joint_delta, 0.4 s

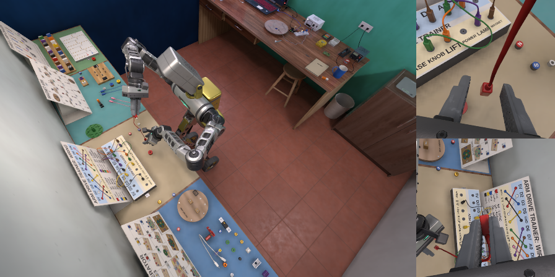R joints 143 26 -91 92 118 -69 150, 407 28 478, 50 50 -71, 79 8 61, 11. L joints 109 31 -112 128 -127 47 68, 406 -15 134, 47 -49 -74, -74 -67 -3, 40. Torso joints 308. Base. Camera 515 620 1245, -34 -32 -88, -78 62 8

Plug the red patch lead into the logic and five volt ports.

R500500500500500500500489 L500500500500500500500460 B500500500
